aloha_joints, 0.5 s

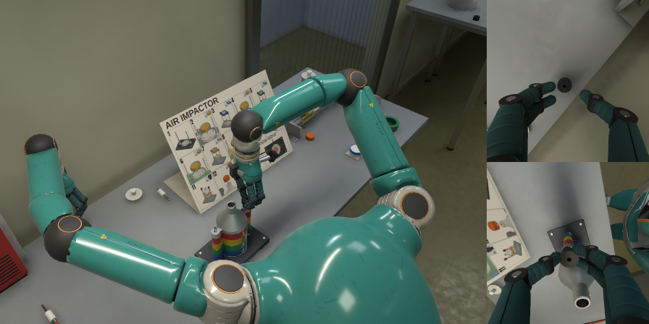R joints 148 40 -79 107 -57 87 95, 339 50 163, -1 0 -100, -100 -7 1, 17, tips 0 -18 144, 12 14 145, -12 18 146. L joints 120 80 -91 58 -74 91 55, 602 481 68, 1 0 -100, 62 79 0, 36, tips 0 27 145, 12 -26 146, -12 -26 146. Torso joints 365. Base. Camera -300 388 957, 65 -33 -68, -46 -89 0
[2.089, 1.397, -1.586, 1.004, -1.298, 1.582, 0.961, 0.29, 0.000, 0.027, 0.145, 0.012, -0.026, 0.146, -0.012, -0.026, 0.146, 2.579, 0.695, -1.375, 1.871, -0.999, 1.517, 1.654, 0.13, 0.000, -0.018, 0.144, 0.012, 0.014, 0.145, -0.012, 0.018, 0.146, 0.365, 0.000, 0.000, 0.000]

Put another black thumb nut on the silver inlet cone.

[2.086, 1.394, -1.586, 0.996, -1.296, 1.581, 0.955, 0.29, 0.000, 0.028, 0.145, 0.012, -0.026, 0.146, -0.012, -0.026, 0.146, 2.669, 0.704, -1.482, 1.871, -0.940, 1.437, 2.264, 0.00, 0.000, 0.010, 0.129, 0.012, -0.001, 0.138, -0.012, -0.010, 0.133, 0.365, 0.000, 0.000, 0.000]
